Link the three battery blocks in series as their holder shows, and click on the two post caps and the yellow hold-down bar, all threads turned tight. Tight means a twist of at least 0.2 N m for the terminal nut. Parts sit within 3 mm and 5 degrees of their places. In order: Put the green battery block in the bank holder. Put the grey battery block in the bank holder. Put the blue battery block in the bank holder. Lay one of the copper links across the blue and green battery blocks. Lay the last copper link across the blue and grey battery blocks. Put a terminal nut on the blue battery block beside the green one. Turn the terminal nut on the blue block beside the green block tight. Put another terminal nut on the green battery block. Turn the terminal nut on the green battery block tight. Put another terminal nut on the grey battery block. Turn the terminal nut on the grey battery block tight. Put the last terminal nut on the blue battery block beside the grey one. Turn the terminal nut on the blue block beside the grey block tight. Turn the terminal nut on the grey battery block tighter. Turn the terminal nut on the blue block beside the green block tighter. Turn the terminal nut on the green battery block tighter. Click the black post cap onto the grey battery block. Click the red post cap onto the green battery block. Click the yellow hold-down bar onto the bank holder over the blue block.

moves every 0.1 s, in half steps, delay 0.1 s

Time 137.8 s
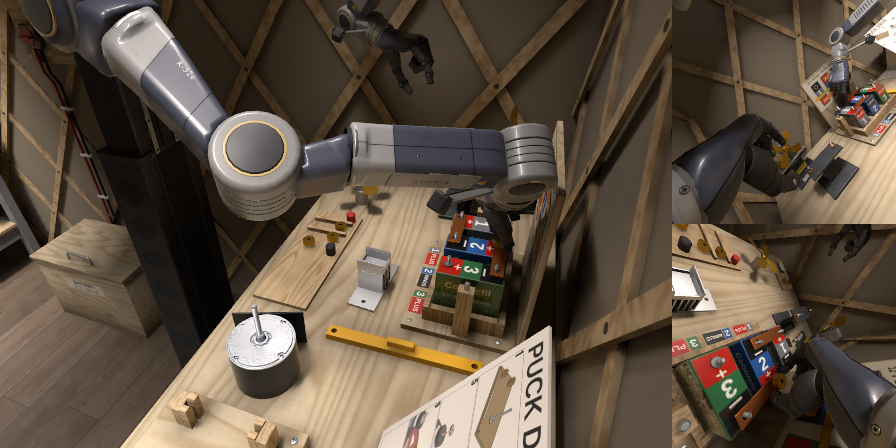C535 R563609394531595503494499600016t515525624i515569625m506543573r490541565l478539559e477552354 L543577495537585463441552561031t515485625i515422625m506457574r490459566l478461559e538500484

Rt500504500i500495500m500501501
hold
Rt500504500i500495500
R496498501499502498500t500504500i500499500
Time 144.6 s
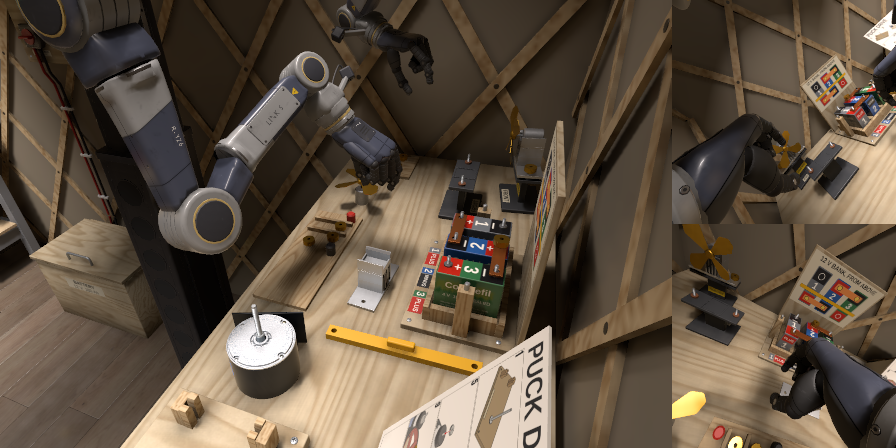C535 R510604437506599514593500464022t515521624i515573625m506543574r490540566l479539559e443586379 L543577495537585463441552561031t515485625i515422625m506457574r490459566l478461559e537500484

R403502508489482504500e424518513
R411502495489498504500e455508499
R414516483489512504500e506494468
R419538469489526504500
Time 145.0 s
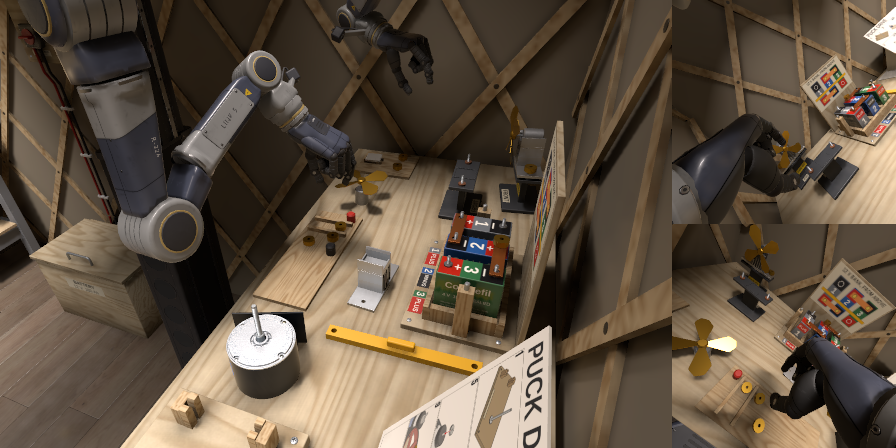C535 R489604440502600506597500476022t515521624i515573625m506543574r490540566l479539559e434588377 L542577495537585463441552561031t515485625i515422625m506457574r490459566l478461559e537500484

R445568470491522503500
R473594484495512504500
R489590491
R494564496
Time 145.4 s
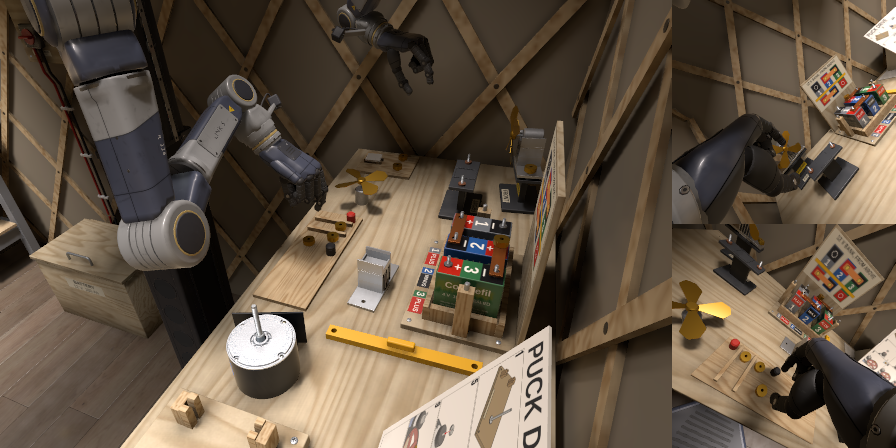C535 R480621435500600501593500463022t515521624i515573625m506543574r490540566l479539559e440584369 L543577495537585463441552561031t515485625i515422625m506457574r490459566l478461559e537500484

R499534496
R499512498
hold
hold
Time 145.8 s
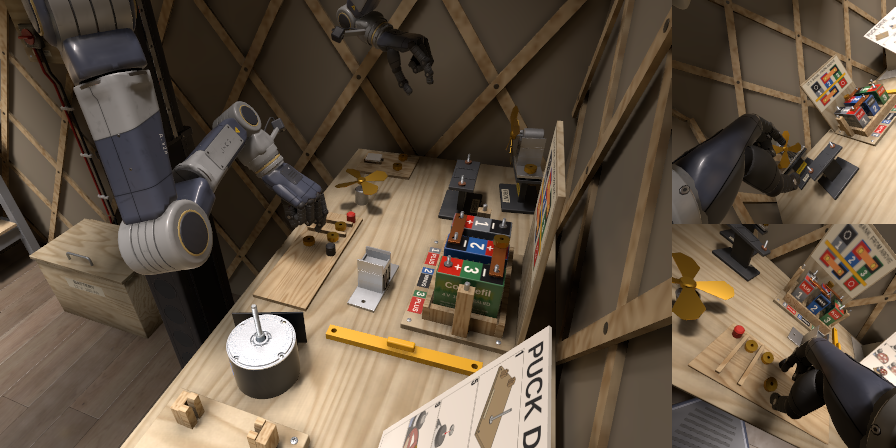C535 R479627435500600501593501463022t515521624i515573625m506543574r490540566l479539559e440584368 L543577495537585463441552561031t515485625i515422625m506457574r490459566l478461559e537500484

R497510499
R499520498
R499526496499500498500
R499528496
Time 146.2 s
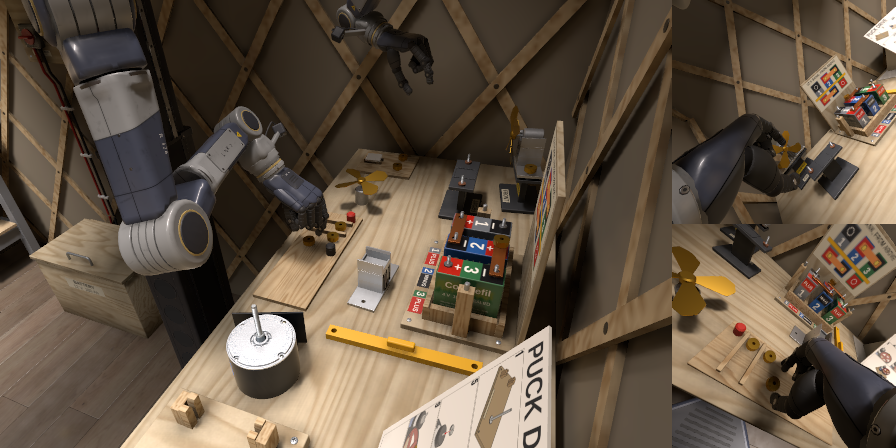C535 R480631435500600500593500463022t515521624i515573625m506543574r490540566l479539559e441584367 L543577495537585463441552561031t515485625i515422625m506457574r490459566l478461559e537500484

R499528498
R499522498
R497512499
hold
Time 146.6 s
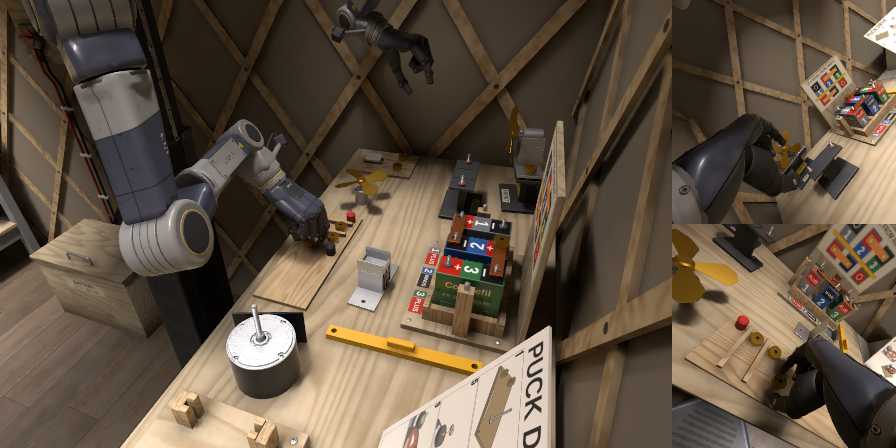C535 R480636434500600500593500463022t515521624i515573625m506543574r490540566l479539559e441583367 L543577495537585463441552561031t515485625i515422625m506457574r490459566l478461559e537500484

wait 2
Rt500504500i500496500
hold
Rt500504500i500496500
Rt500504500i500496500
